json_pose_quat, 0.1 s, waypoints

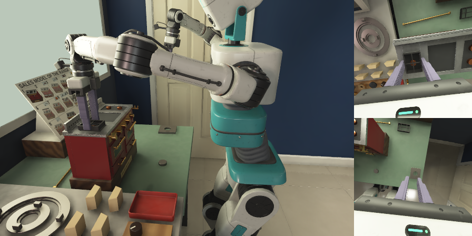R 366 -321 364, 20 0 -98, 1 -100 0, 28. L 551 170 272, 0 0 -100, 1 -100 0, 56. Base. Camera 169 871 592, 11 -92 -38, -99 -12 -1
{"right": {"position": [0.366, -0.321, 0.364], "rotation": [0.000, 0.995, 0.004, 0.099], "gripper": 0.028}, "left": {"position": [0.551, 0.170, 0.272], "rotation": [0.002, -1.000, -0.003, 0.002], "gripper": 0.056}, "base": [0.000, 0.000, 0.000]}

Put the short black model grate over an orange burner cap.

{"right": {"position": [0.365, -0.321, 0.364], "rotation": [-0.004, 0.995, 0.009, 0.103]}, "left": {"position": [0.552, 0.171, 0.267], "rotation": [-0.001, -1.000, -0.007, 0.001], "gripper": 0.046}}
